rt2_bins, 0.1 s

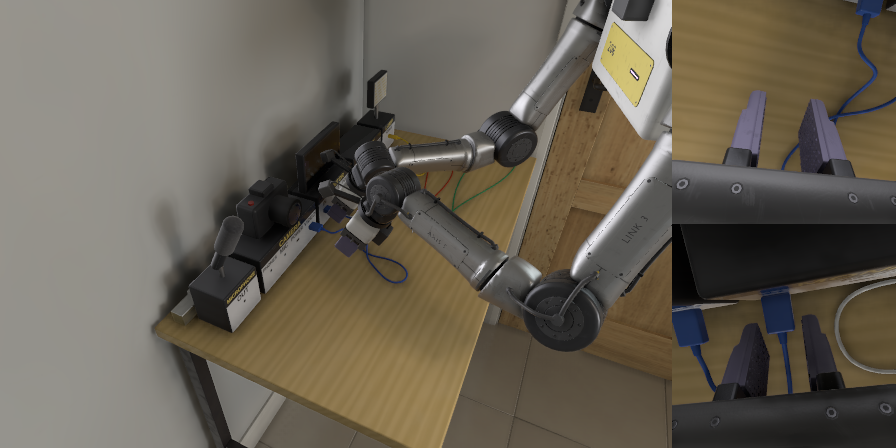R 573 -45 832, 48 -14 -87, -29 -96 0, 30. L 524 120 880, 48 -15 -87, -30 -96 0, 30. Base. Camera 413 824 1493, 15 -77 -62, -98 -17 -2

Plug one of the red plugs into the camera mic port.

0 122 128 135 125 133 135 172 128 128 128 128 128 128 172 128 128 128
